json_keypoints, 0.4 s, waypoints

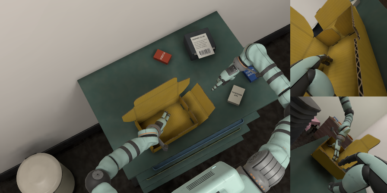R 438 -407 911, 4 24 -97, 13 96 24, 21, tips 13 27 105, 18 86 105, 5 34 54. L 456 -105 778, 2 -2 -100, -51 86 -2, 81, tips 13 31 89, 18 -110 90, 4 -111 91. Base. Camera 37 166 2469, 33 -16 -93, -56 -82 -5
{"right": {"points": [434.0, -435.6, 1027.4, 435.6, -426.3, 906.1, 441.0, -387.3, 915.9], "thumb": [12.6, 26.9, 104.9], "index": [18.0, 86.0, 104.8], "middle": [5.0, 34.2, 54.2]}, "left": {"points": [454.3, -103.1, 897.6, 430.7, -61.9, 776.5, 481.9, -148.4, 778.8], "thumb": [13.1, 31.4, 88.7], "index": [18.0, -110.2, 89.8], "middle": [3.5, -110.9, 90.8]}, "base": [0.0, 0.0, 0.000]}

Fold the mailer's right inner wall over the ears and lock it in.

{"right": {"points": [435.4, -434.2, 1015.0, 437.6, -421.5, 894.2, 443.0, -384.7, 904.3], "thumb": [13.1, 28.7, 104.4], "index": [18.1, 86.1, 104.8], "middle": [5.0, 34.2, 54.0]}, "left": {"points": [454.7, -103.5, 885.6, 428.6, -60.1, 765.8, 480.4, -146.3, 765.4], "thumb": [16.0, 24.4, 93.9], "index": [17.9, -110.1, 89.8], "middle": [2.5, -92.8, 98.8]}, "base": [0.1, 0.1, 0.000]}
